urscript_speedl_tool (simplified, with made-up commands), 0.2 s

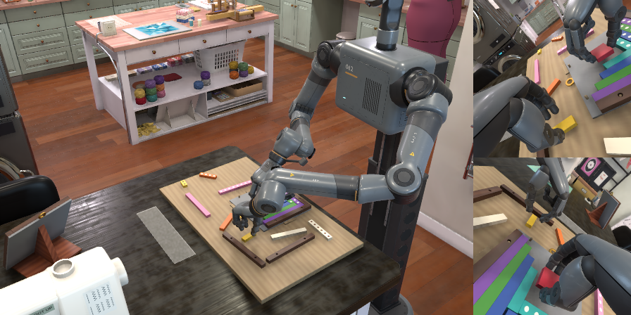R 77 939 1263, -3 100 -1, -83 -3 -56, 30, tips 17 24 124, 26 70 125, 6 71 125, -13 42 57. L 17 939 1104, -2 100 3, 68 4 -73, 25, tips 17 -26 124, 25 -67 125, 6 -68 125, -13 -41 67. Base. Camera 997, -1 52 85, 100 2 0

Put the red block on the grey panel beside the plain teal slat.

right: speedl(in_tool([0.000, 0.000, 0.000, 0.00, 0.00, 0.00]), a=5)
right: rq_move(215)
right: set_thumb([0.000, 0.000, 0.000])
right: set_index([0.000, 0.000, 0.000])
right: set_middle([0.000, 0.000, 0.000])
right: set_ring([0.000, 0.000, 0.000])
left: speedl(in_tool([0.000, 0.000, 0.000, 0.00, 0.00, 0.00]), a=5)
left: rq_move(189)
left: set_thumb([0.000, 0.000, 0.000])
left: set_index([0.000, 0.000, 0.000])
left: set_middle([0.000, 0.000, 0.000])
left: set_ring([0.000, 0.000, 0.000])
set_base([0.000, 0.000, 0.00])
